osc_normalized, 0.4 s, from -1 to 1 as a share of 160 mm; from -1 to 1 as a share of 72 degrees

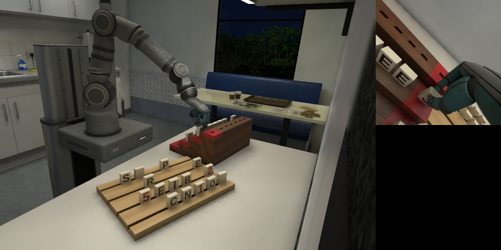R 452 124 978, 1 -1 -100, 99 -17 1, 2, tips 13 29 104, 13 50 105, 5 37 53. Base. Camera 842 -627 1274, -48 81 -32, 85 52 4

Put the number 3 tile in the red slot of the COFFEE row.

[-0.010, 0.006, -0.020, 0.000, 0.000, 0.000, 1.00, -0.004, -0.033, 0.011, -0.005, 0.034, 0.010, 0.000, 0.000, 0.000, 0.000, 0.000, 0.000]
